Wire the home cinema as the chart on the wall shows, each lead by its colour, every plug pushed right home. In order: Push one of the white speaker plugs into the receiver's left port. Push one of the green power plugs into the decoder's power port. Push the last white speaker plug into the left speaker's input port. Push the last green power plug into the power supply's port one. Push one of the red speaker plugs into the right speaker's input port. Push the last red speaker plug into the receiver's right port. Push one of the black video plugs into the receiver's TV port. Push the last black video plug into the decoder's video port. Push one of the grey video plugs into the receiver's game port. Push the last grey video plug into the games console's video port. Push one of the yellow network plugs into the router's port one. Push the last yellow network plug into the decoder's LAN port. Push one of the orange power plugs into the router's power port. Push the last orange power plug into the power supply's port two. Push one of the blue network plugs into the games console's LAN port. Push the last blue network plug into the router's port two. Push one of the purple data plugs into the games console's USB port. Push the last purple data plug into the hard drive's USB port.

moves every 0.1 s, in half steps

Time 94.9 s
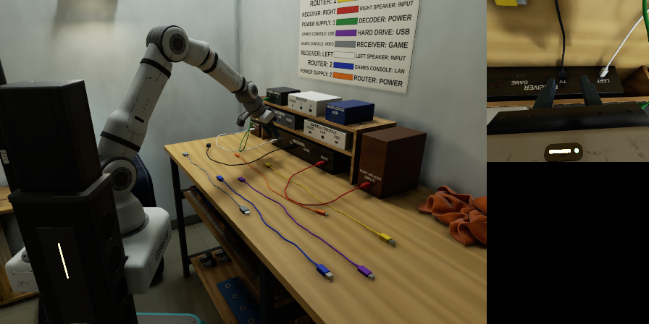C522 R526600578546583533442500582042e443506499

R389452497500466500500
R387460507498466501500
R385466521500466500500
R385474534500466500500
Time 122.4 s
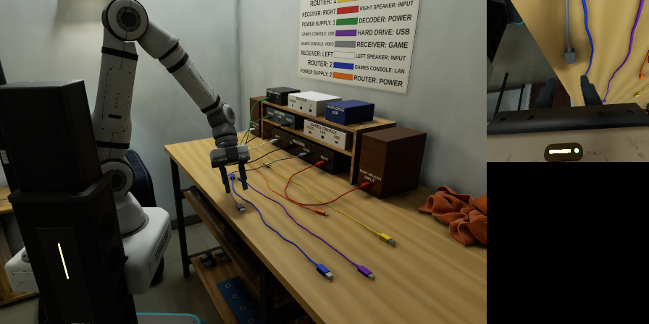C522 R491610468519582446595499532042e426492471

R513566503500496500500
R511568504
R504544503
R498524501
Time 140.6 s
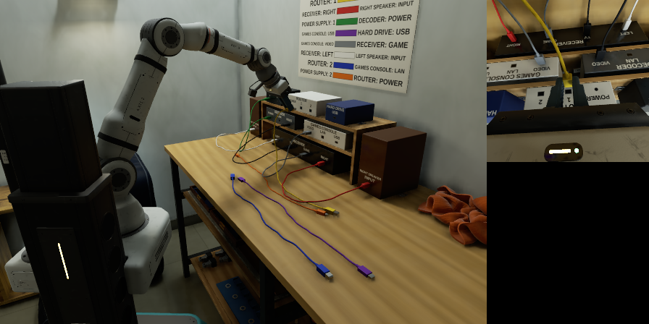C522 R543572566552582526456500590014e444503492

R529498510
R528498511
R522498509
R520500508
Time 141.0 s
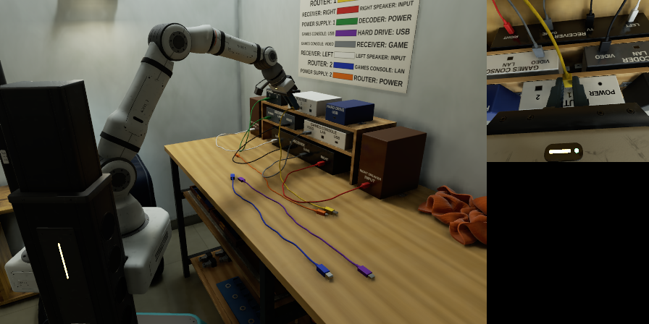C522 R549571568552582524456501590014e448506495

R512498507
hold
hold
R512498505
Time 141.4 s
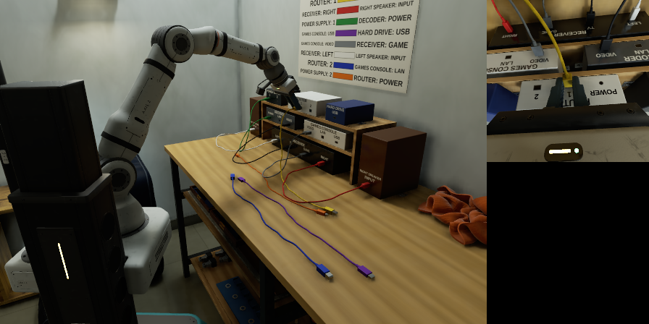C522 R550571569551582524456501590014e449507496

R521500510
R521500510
hold
hold
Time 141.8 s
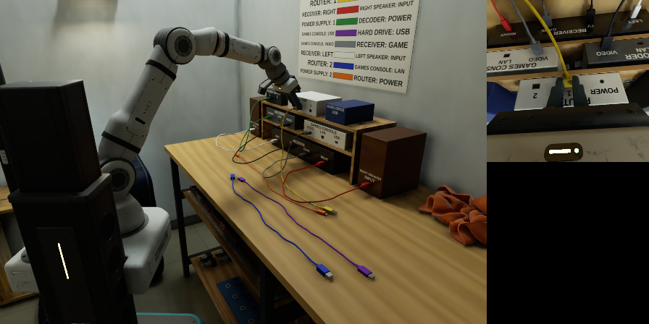C522 R551571570551583524456501590014e451509497

R504500500
R498500496
R496500497
R496498497
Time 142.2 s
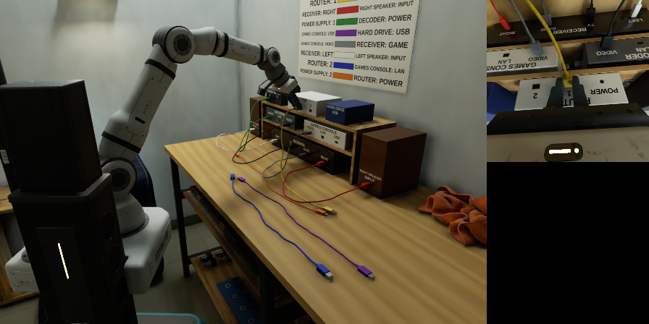C522 R551572570552582525456501590014e450508496

R496498497500502500500
hold
hold
R499498498498500501515
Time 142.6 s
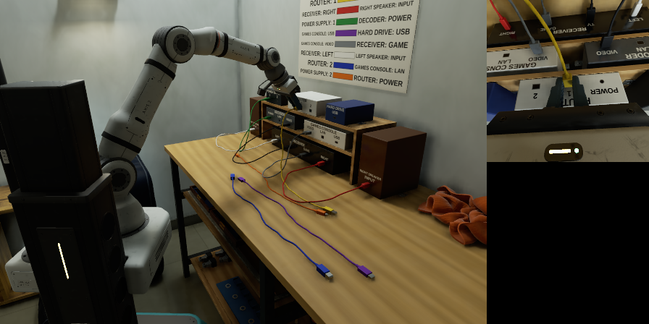C522 R551572570553581525457501590014e449508496

hold
hold
hold
hold
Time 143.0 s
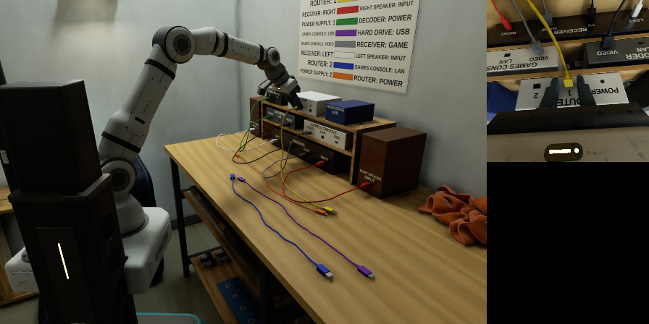C522 R551571569552582524457501590029e450508497

hold
R477468489500504500508
R452440475500510500500
R433428455502520499500
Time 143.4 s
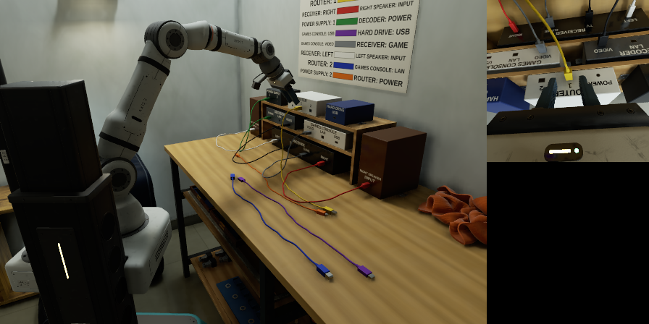C522 R547566567553582523459501591037e445504494

R436448438501532502500
R461482417501538502500
R490510398498540501500
R513534386498538501500
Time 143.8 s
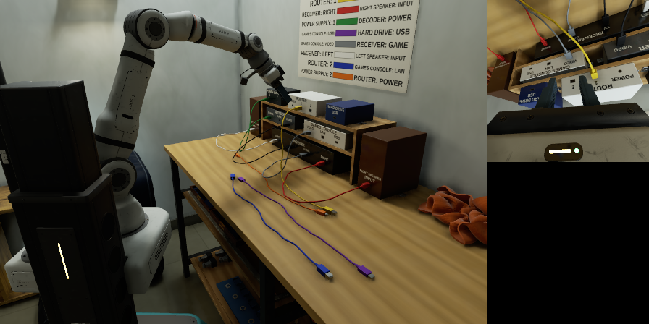C522 R538560551557582510482500598037e435497485

R522542386498538501500
R524544386500536500500
R525544385500536500500
R524544386500536500500
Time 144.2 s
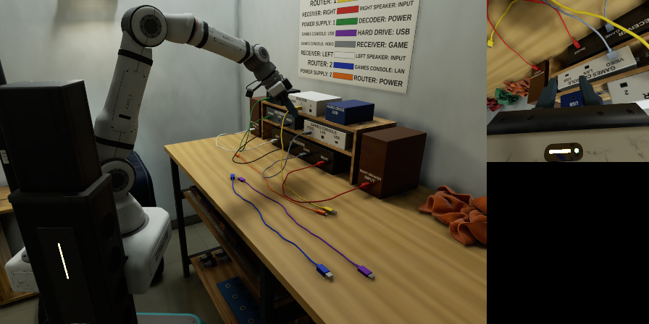C522 R544570525557582493511500599037e435496480

R522544386500536500500
R522544386500536500500
R524544386498536501500
R522544386498536501500
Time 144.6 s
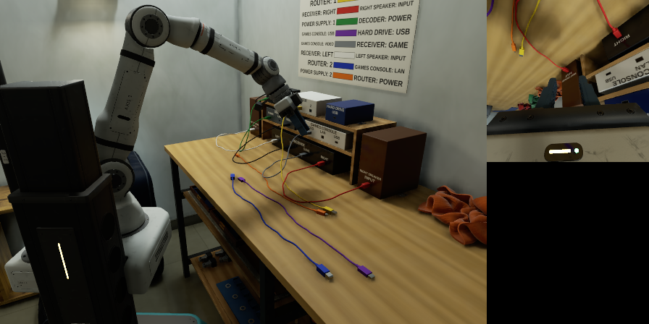C522 R548579502554582479536500593037e438496476

R523544388500536500500
R523544388500536500500
R522544386500536500500
R520544387498536501500
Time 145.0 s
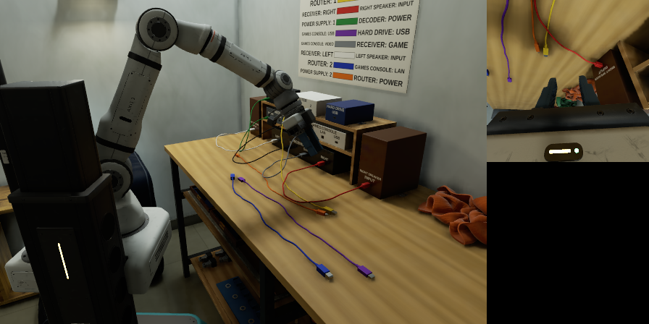C522 R552588479547582467558500582037e445498473

R519546390500536500500
R520552401500532500500
R516562416500526500500
R510566448498516501500
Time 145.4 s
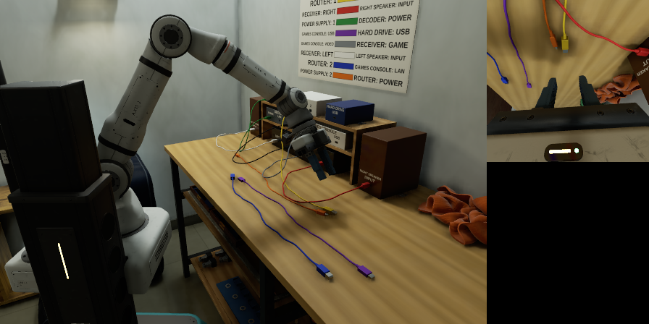C522 R556598461539582459573500569037e454502469

R503562479498508501500
R500548496499502498500
R500534500
R500522500
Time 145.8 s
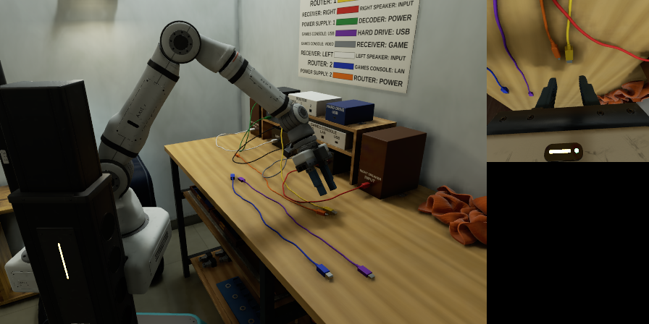C522 R556609458538582457575500566037e459506469

R501512502
hold
hold
hold
R503534505500504500485
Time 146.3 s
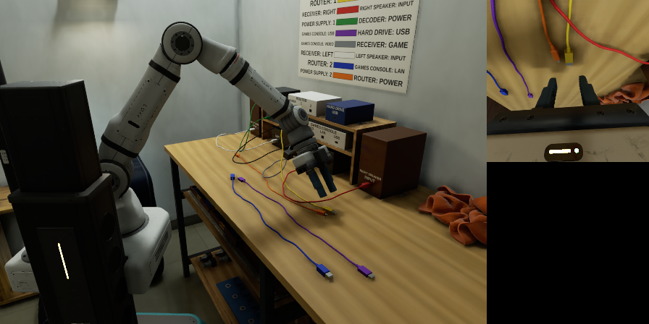C522 R556610458538582457575500566037e460506470

R507566510500506500484
R507570510
R504544503
R499524498
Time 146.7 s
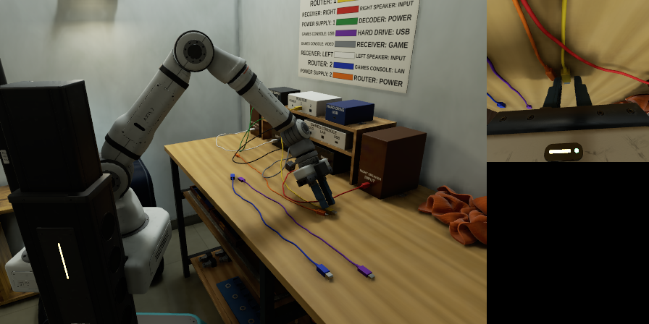C522 R557621460537582456577500564021e467511472

R499518498
R499518498501500502479
hold
hold
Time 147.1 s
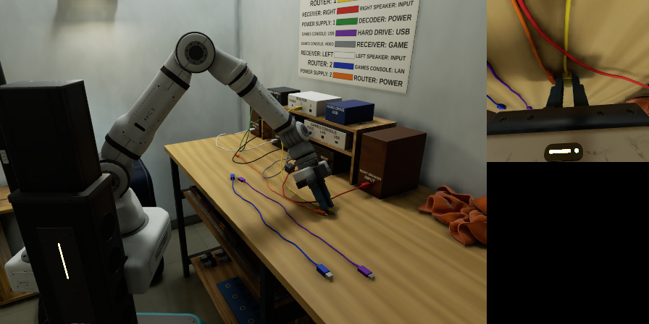C522 R557622460537582455577501564014e468512472

hold
R502508499
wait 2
R490490494
R478472491
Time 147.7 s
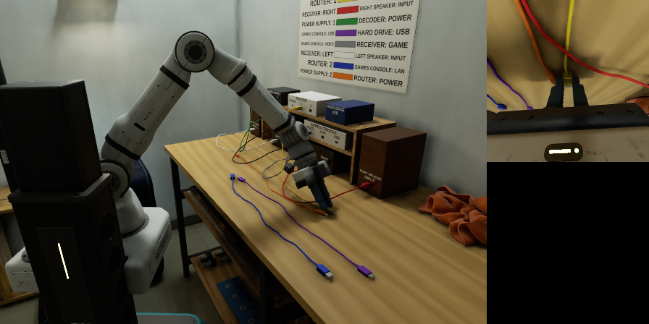C522 R556621459537582456576500564014e467511472

R455448491500498500500
R437438500500494500500
R419444518500486500500
R405456534500478500500
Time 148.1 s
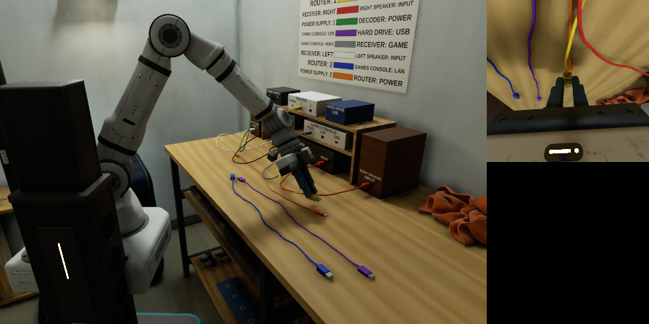C522 R545611460539582458573500568014e453502470

R397466544500474500500
R393466546500474500500
R395466550499474503500
R397466553499474503500
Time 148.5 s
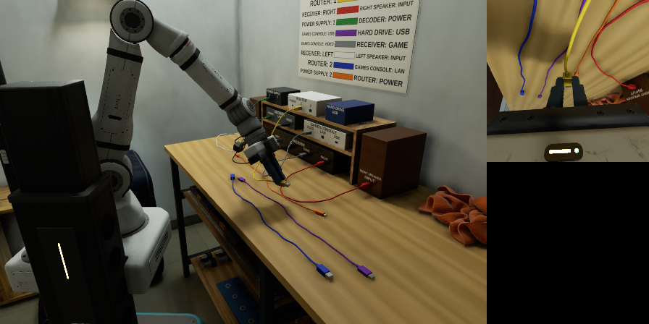C522 R521603471547581466558500582014e431493468

R404468563501472502500
R414470574500470500500
R428472589500470500500
R441474603501472502500
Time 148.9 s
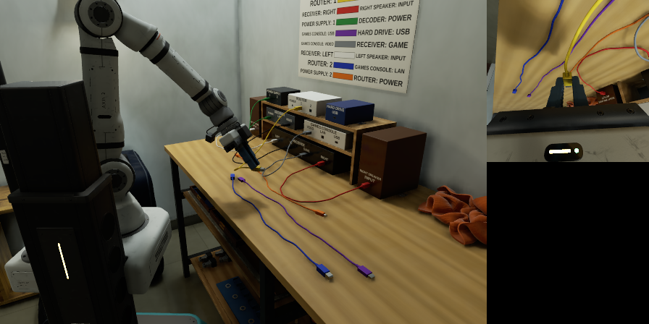C522 R504597486554581476540500592014e413489464

R453474613501472502500
R463476619501472502500
R468478621500472500500
R470478620500472500500
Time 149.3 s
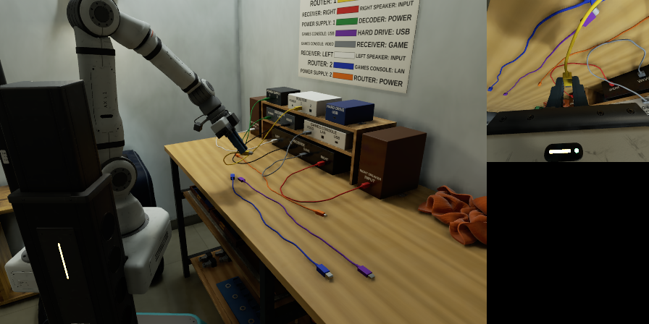C522 R497592510557581487522501598014e410489464

R468478621503474501500
R469478622503474501500
R472478623500472500500
R476478623500470500500
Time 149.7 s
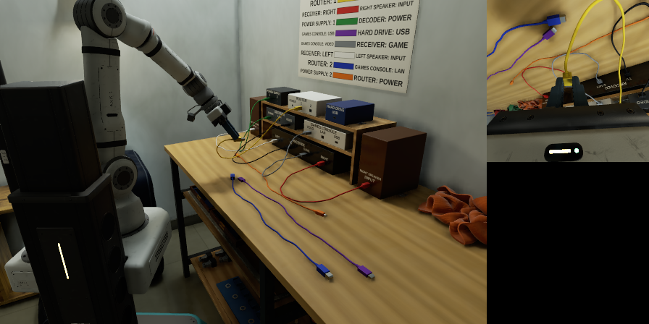C522 R491588534558581497503501600014e412490469

R486476625500470500500
R500474625503472501500
R515474624503472501500
R526474621502470499500
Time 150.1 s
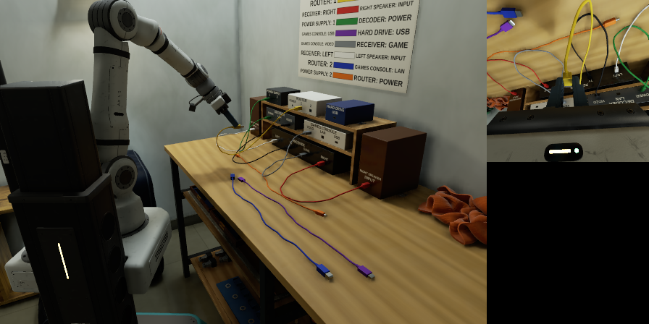C522 R491583559557581509484500599014e416492479

R538476617500470500500
R548476615500472500500
R555478611502474499500
R557484606501476497500
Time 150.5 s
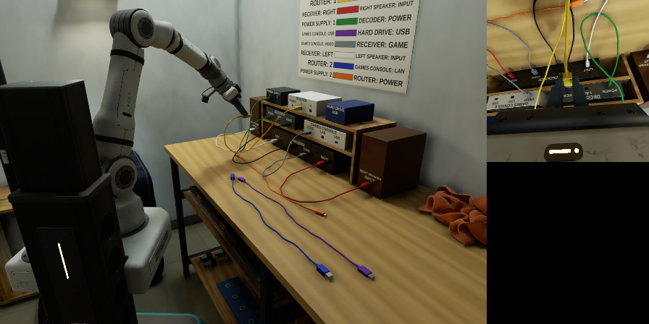C522 R501578581555581520465501594014e424496492

R562502594502480499500
R569522580502484499500
R572544560
R570554546502496499500
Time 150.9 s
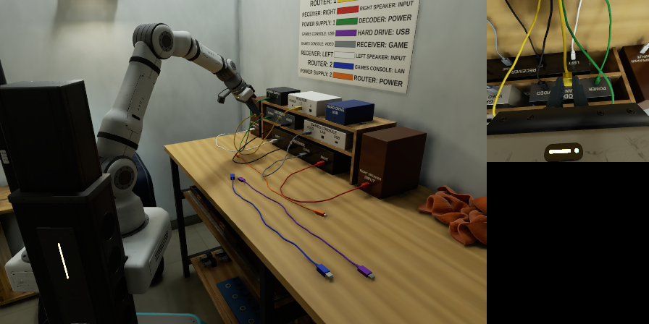C522 R514584596553581525457501590014e434505506

R561552532
R550542524
R535526516
R523514511
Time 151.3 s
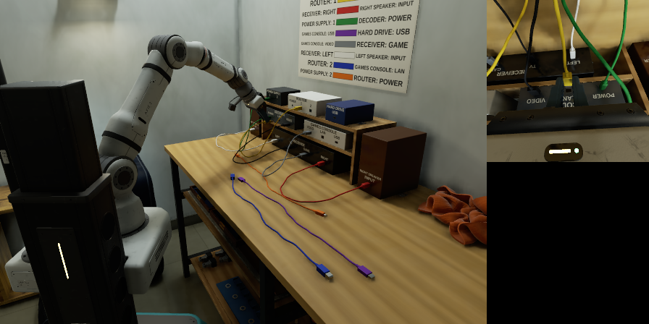C522 R523591601553581525456500590014e442513513

R514504506
R508500503
hold
R502500499
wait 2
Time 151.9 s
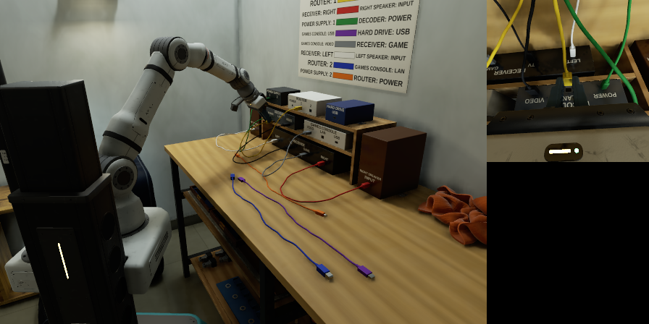C522 R525592601553581525456500590014e443514514

R512498505
R524498508
R529500510498500501500
R527498509
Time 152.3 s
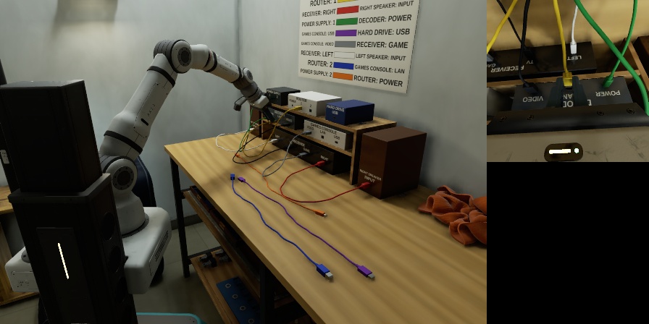C522 R529592603552581525457500590014e445517516

R522498509
R520500508
R514498506
hold
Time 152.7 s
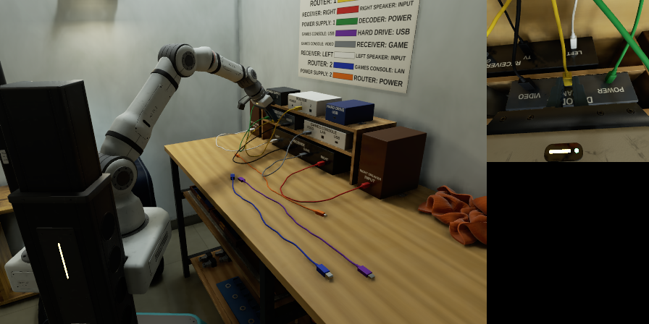C522 R532592604552582525456501590014e448520517

hold
hold
R513500505
R521502510
R521502510
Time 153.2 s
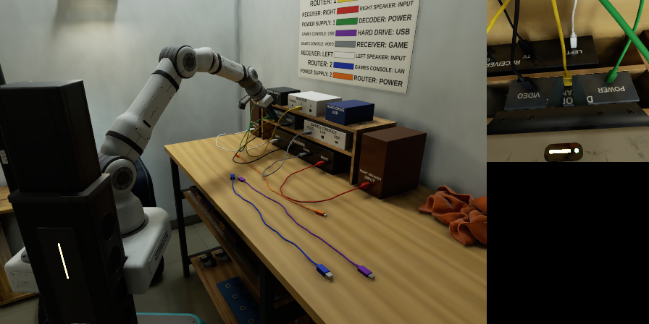C522 R533592605551582524456501590014e449521518

hold
hold
R504500500
R496500497
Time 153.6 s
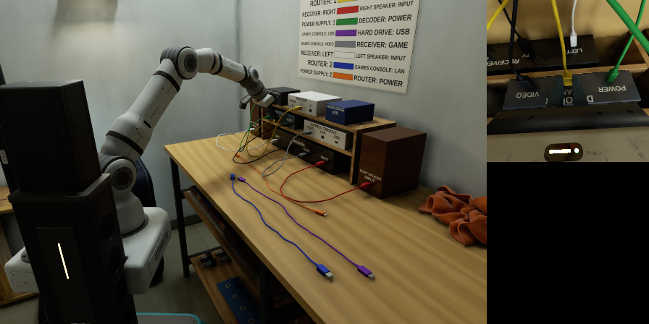C522 R534592605551582524456501590014e449521518

hold
hold
hold
R497498499500500500515
hold
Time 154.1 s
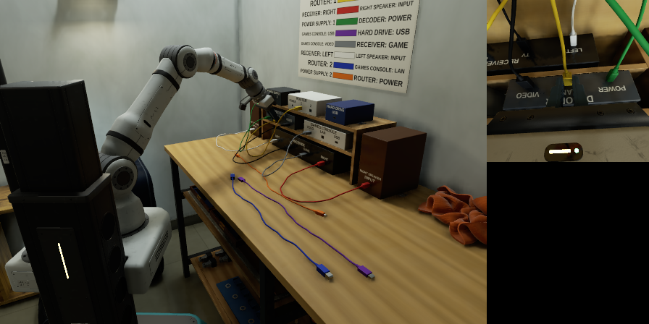C522 R533592605553581525456501590014e448521518

hold
R500500500
hold
hold
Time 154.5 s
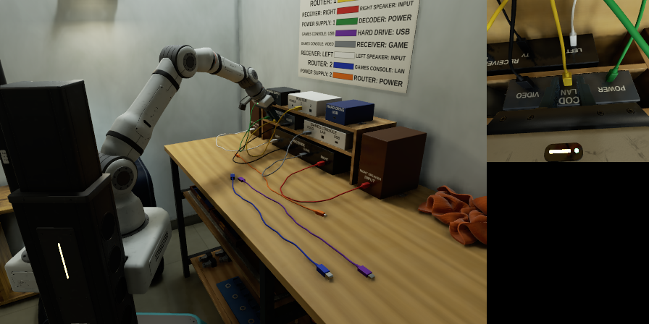C522 R533592605553581525456501590029e448521518

hold
R488478493
R473460486500496500500
R457446481500482500500
R450452480500470500500
